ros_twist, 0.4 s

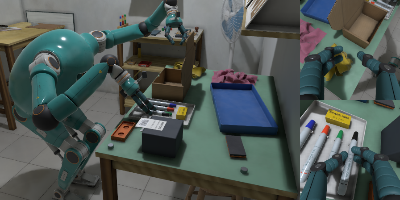R 606 -285 42, 71 0 -71, 27 -93 27, 8, tips 0 -13 145, 12 11 145, -12 14 147. L 589 214 186, 32 -56 -77, -87 -50 0, 30, tips 0 24 146, 12 -23 147, -12 -23 147. Base. Camera 895 -1217 548, -27 86 -43, 95 30 1

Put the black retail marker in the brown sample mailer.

right_twist: {linear: {x: -0.023, y: 0.019, z: 0.099}, angular: {x: -0.16, y: -0.10, z: 0.55}}
right_gripper: {position: 0.004}
right_thumb: {thumb_x: 0.000, thumb_y: 0.000, thumb_z: 0.000}
right_index: {index_x: 0.000, index_y: 0.000, index_z: 0.000}
right_middle: {middle_x: 0.000, middle_y: 0.000, middle_z: 0.000}
left_twist: {linear: {x: 0.000, y: 0.000, z: 0.000}, angular: {x: 0.00, y: 0.00, z: 0.00}}
left_gripper: {position: 0.031}
left_thumb: {thumb_x: 0.000, thumb_y: 0.000, thumb_z: 0.000}
left_index: {index_x: 0.000, index_y: 0.000, index_z: 0.000}
left_middle: {middle_x: 0.000, middle_y: 0.000, middle_z: 0.000}
cmd_vel: {linear: {x: 0.000, y: 0.000}, angular: {z: 0.000}}
